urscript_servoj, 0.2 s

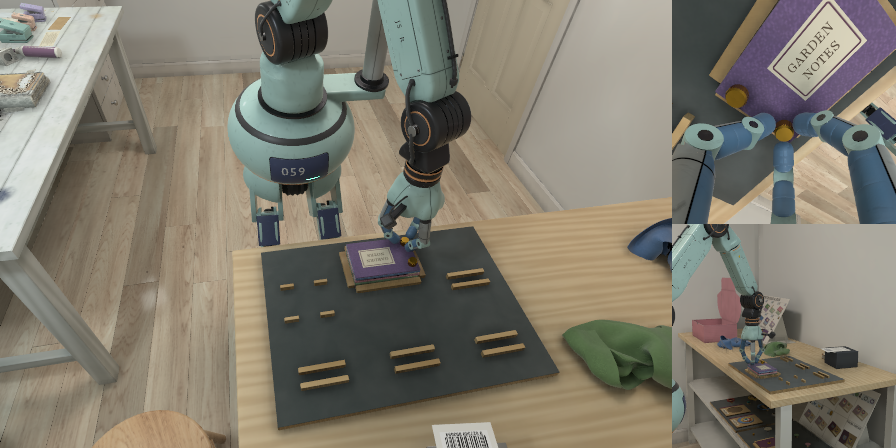R joints -21 23 117 -6 32 -165, 380 156 56, -1 0 -100, -98 -19 1, 19, tips 0 -17 147, 15 9 147, -16 8 146. Torso joints 260. Base. Camera 848 -93 615, -68 16 -72, 19 98 4
servoj([-0.3717, 0.4095, 2.0465, -0.1061, 0.5545, -2.8714])
rq_move(222)
set_thumb([0.000, -0.017, 0.147])
set_index([0.015, 0.009, 0.147])
set_middle([-0.016, 0.008, 0.146])
set_torso([0.260])
set_base([0.000, 0.000, 0.0000])

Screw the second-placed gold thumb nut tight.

servoj([-0.3707, 0.4093, 2.0466, -0.1022, 0.5544, -2.6314])
rq_move(239)
set_thumb([0.000, -0.011, 0.147])
set_index([0.011, 0.006, 0.147])
set_middle([-0.012, 0.007, 0.146])
